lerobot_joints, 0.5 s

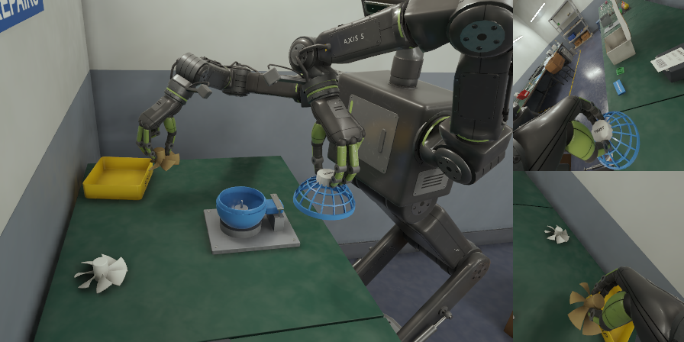R joints 78 58 -63 106 67 -79 38, 526 -267 942, -1 0 -100, 99 12 -1, 20, tips 16 28 124, 24 63 126, 5 63 125, -10 41 58, -21 40 53. L joints 150 16 -121 115 135 -102 167, 312 137 1039, 0 0 -100, 11 -99 0, 33, tips 15 -23 124, 24 -71 126, 6 -71 125, -10 -43 56, -22 -42 51. Torso joints 318. Camera 755 671 1381, -43 -78 -45, -89 45 6
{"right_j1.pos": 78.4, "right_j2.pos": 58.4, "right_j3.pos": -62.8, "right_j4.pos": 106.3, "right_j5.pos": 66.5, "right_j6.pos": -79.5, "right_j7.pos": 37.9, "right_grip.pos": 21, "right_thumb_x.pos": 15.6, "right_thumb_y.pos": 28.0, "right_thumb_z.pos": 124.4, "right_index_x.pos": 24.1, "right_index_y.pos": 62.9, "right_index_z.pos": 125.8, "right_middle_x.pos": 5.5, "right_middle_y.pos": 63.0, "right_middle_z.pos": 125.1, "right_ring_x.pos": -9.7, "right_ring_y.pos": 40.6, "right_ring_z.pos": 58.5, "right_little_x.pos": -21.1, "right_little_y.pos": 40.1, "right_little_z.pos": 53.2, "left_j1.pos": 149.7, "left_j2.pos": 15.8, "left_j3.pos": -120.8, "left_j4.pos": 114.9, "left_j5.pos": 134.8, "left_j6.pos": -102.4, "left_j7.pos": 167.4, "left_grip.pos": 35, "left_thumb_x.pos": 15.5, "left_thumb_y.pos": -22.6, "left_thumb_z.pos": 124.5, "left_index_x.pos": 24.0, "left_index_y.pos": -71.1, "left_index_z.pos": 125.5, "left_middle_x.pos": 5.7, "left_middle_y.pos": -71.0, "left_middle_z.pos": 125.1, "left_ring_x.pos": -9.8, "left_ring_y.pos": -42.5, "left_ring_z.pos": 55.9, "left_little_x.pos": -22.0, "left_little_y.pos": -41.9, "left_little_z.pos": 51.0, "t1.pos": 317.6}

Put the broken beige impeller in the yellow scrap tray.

{"right_j1.pos": 78.3, "right_j2.pos": 57.3, "right_j3.pos": -64.3, "right_j4.pos": 84.6, "right_j5.pos": 64.6, "right_j6.pos": -72.4, "right_j7.pos": 28.6, "right_grip.pos": 5, "right_thumb_x.pos": 17.7, "right_thumb_y.pos": 44.0, "right_thumb_z.pos": 120.4, "right_index_x.pos": 22.2, "right_index_y.pos": 53.3, "right_index_z.pos": 122.9, "right_middle_x.pos": 5.5, "right_middle_y.pos": 54.4, "right_middle_z.pos": 121.6, "right_ring_x.pos": -10.5, "right_ring_y.pos": 42.3, "right_ring_z.pos": 55.7, "right_little_x.pos": -21.2, "right_little_y.pos": 41.3, "right_little_z.pos": 51.7, "left_j1.pos": 149.7, "left_j2.pos": 15.9, "left_j3.pos": -120.8, "left_j4.pos": 114.9, "left_j5.pos": 134.9, "left_j6.pos": -102.4, "left_j7.pos": 167.4, "left_grip.pos": 19, "left_thumb_x.pos": 17.5, "left_thumb_y.pos": -45.8, "left_thumb_z.pos": 118.4, "left_index_x.pos": 22.4, "left_index_y.pos": -59.1, "left_index_z.pos": 122.6, "left_middle_x.pos": 5.6, "left_middle_y.pos": -60.5, "left_middle_z.pos": 121.6, "left_ring_x.pos": -9.9, "left_ring_y.pos": -42.3, "left_ring_z.pos": 56.0, "left_little_x.pos": -21.7, "left_little_y.pos": -41.9, "left_little_z.pos": 51.0, "t1.pos": 317.5}
